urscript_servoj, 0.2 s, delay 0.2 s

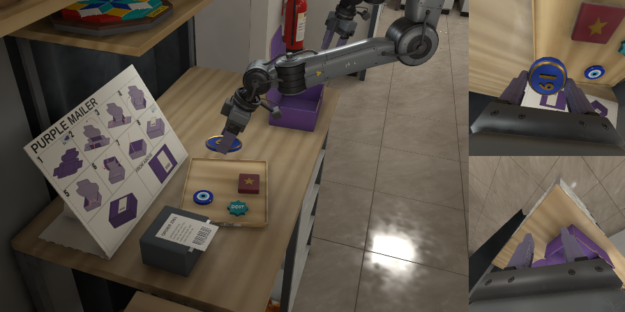R joints -16 17 -29 112 -6 -79 -18, 322 -129 160, 21 2 -98, -83 54 -16, 50. L joints -2 4 29 80 -16 -57 4, 448 461 101, 38 11 -92, -28 96 0, 69. Torso joints 759. Base. Camera 16 1374 771, 33 -74 -58, -91 -41 1
servoj([-0.2782, 0.2945, -0.4990, 1.9524, -0.1086, -1.3773, -0.3188]) # right
rq_move(118) # right
servoj([-0.0307, 0.0686, 0.4994, 1.3994, -0.2777, -0.9890, 0.0681]) # left
rq_move(68) # left
set_torso([0.759])
set_base([0.000, 0.000, 0.0000])

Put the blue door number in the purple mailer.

servoj([-0.2782, 0.2950, -0.4993, 1.9516, -0.1084, -1.3757, -0.3185]) # right
servoj([-0.2402, -0.0427, 0.3402, 1.6611, -0.1402, -1.0139, 0.0456]) # left
rq_move(80) # left
set_base([0.000, 0.000, -0.0001])
